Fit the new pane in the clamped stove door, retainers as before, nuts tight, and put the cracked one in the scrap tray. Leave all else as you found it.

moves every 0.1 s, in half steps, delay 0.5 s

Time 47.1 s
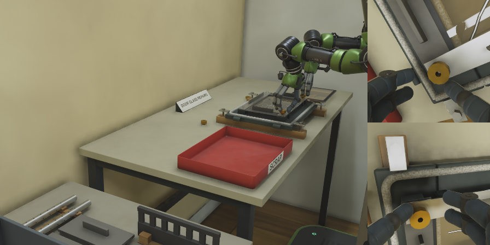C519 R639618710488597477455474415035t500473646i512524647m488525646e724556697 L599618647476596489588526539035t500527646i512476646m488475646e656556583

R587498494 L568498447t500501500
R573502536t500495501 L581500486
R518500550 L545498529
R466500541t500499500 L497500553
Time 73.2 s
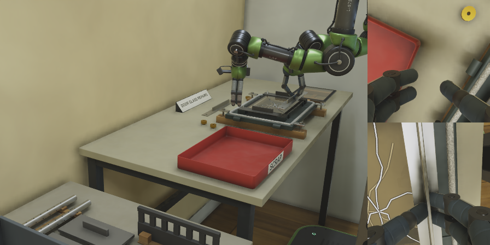C519 R618614681510599494585489448000t500492644i512507646m488507646e707560708 L552610640498599489521511597025t500522645i512479646m488479647e632562607

R398498578
R399498580
R399498580
R399498580
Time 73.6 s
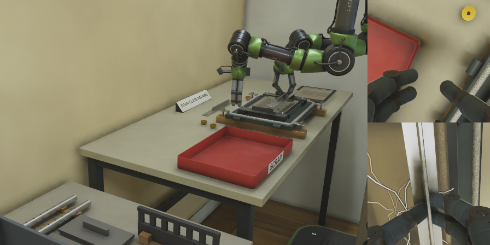C519 R607614689510599494585488448000t500492644i512507646m488507646e702561704 L552610640498599489521511597025t500522645i512479646m488479647e632562607

R399498580
R398500578t500528481i500472483
R403510575
R410526571
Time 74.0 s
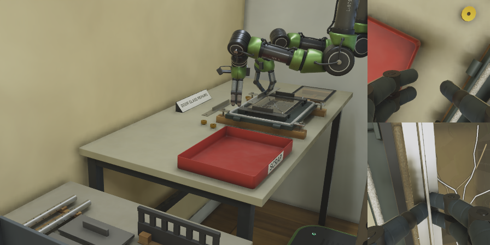C519 R589615703510599494585488448000t500492644i512507646m488507646e687562701 L552610640498599489521511597025t500522645i512479646m488479647e632562607

R426552559
R444572546
R467584527
R485584514
